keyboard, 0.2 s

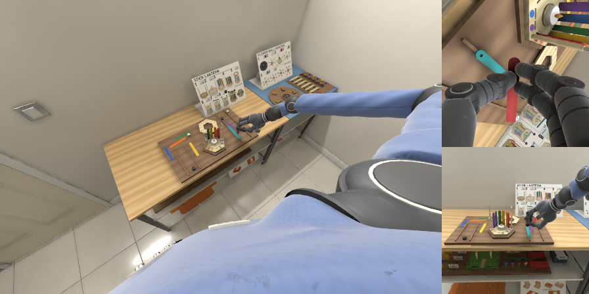R 124 765 674, -66 73 20, -73 -68 8, 0, tips 0 -10 176, 15 9 178, -15 9 178. Base. Head -20 55. Camera 884, 0 82 57, 100 0 0

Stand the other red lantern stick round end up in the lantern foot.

> a16 r7 s17 k7 e12 j12
